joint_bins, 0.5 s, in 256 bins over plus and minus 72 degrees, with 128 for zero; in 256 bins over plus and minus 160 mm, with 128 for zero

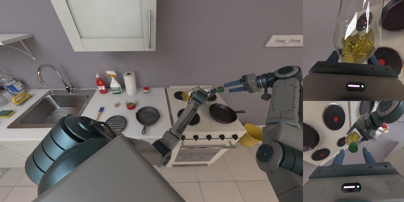R joints 70 -14 41 45 -97 166, 789 85 367, -2 77 -64, -61 50 62, 58. L joints 31 -8 91 -27 -65 -41, 787 239 238, 81 29 -51, -24 -63 -74, 75. Torso joints 919. Head 44 42. Camera 118 59 725, 53 51 -68, 69 -72 0

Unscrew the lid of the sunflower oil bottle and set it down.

128 127 125 127 131 127 135 128 128 128 128 128 128 161 128 128 128
